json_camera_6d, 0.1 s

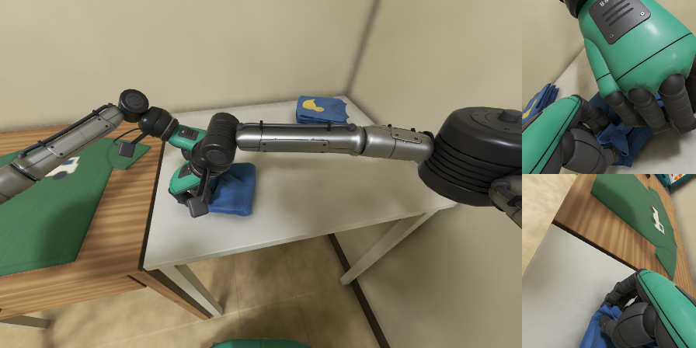R -141 68 466, 12 57 81, -99 -2 16, 4, tips 15 41 122, 20 61 126, 4 59 125, -13 55 122, -28 56 109. L -136 -9 534, 14 63 77, -99 4 15, 10, tips 15 -36 123, 21 -61 125, 4 -62 125, -13 -61 122, -28 -64 109. Base. Head 0 34. Camera 407, 0 -68 -74
{"right": {"position": [-0.141, 0.068, 0.466], "rotation": [-0.107, 0.822, -0.559, -0.987, -0.021, 0.158], "gripper": 0.004, "thumb": [0.015, 0.041, 0.122], "index": [0.020, 0.061, 0.126], "middle": [0.004, 0.059, 0.125], "ring": [-0.013, 0.055, 0.122], "little": [-0.028, 0.056, 0.109]}, "left": {"position": [-0.136, -0.009, 0.534], "rotation": [-0.060, 0.779, -0.624, -0.988, 0.042, 0.148], "gripper": 0.010, "thumb": [0.015, -0.036, 0.123], "index": [0.021, -0.061, 0.125], "middle": [0.004, -0.062, 0.125], "ring": [-0.013, -0.061, 0.122], "little": [-0.028, -0.064, 0.109]}, "base": [0.000, 0.000, 0.000], "head": [-0.001, 0.601]}

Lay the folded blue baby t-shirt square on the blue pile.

{"right": {"position": [-0.140, 0.070, 0.469], "rotation": [-0.107, 0.822, -0.560, -0.987, -0.018, 0.162], "gripper": 0.000, "thumb": [0.017, 0.056, 0.116], "index": [0.020, 0.047, 0.121], "middle": [0.004, 0.054, 0.123], "ring": [-0.012, 0.054, 0.122], "little": [-0.028, 0.056, 0.109]}, "left": {"position": [-0.140, -0.009, 0.535], "rotation": [-0.061, 0.778, -0.625, -0.988, 0.040, 0.146], "gripper": 0.027, "thumb": [0.014, -0.024, 0.124], "index": [0.021, -0.069, 0.125], "middle": [0.004, -0.070, 0.125], "ring": [-0.013, -0.068, 0.122], "little": [-0.027, -0.071, 0.109]}, "base": [0.000, 0.000, 0.000], "head": [-0.001, 0.601]}
